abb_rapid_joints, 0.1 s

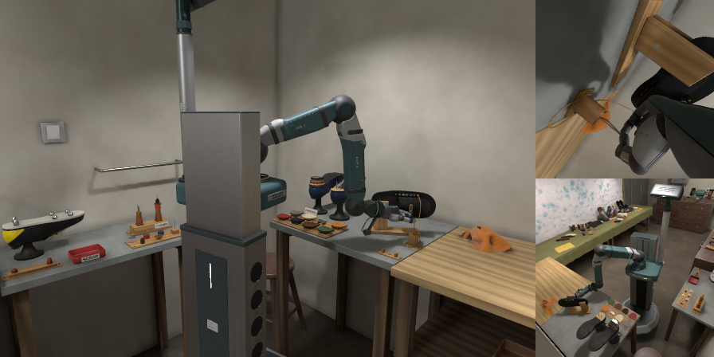R joints 48 60 115 -75 -87, 439 -476 97, 7 -98 -17, 99 8 -6, 0, tips 16 39 106, 19 51 108, 7 45 63. Torso joints 666. Base. Camera -869 -701 495, 81 55 -19, 56 -83 0
MoveAbsJ [48.4,60.4,114.6,-75.1,-87.1], vmax, fine, tool0;
g_MoveTo 0.0;
Set_thumb [16.1,39.5,106.3];
Set_index [19.1,51.2,108.3];
Set_middle [6.8,45.4,62.6];
Set_torso [665.8];
Set_base [0.0,0.0,0.0];

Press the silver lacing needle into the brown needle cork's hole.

MoveAbsJ [48.4,60.2,114.8,-74.8,-87.2], vmax, fine, tool0;
Set_thumb [19.1,47.5,101.3];
Set_index [21.1,42.2,102.2];
Set_middle [6.7,44.9,63.0];
Set_base [0.2,0.0,0.0];
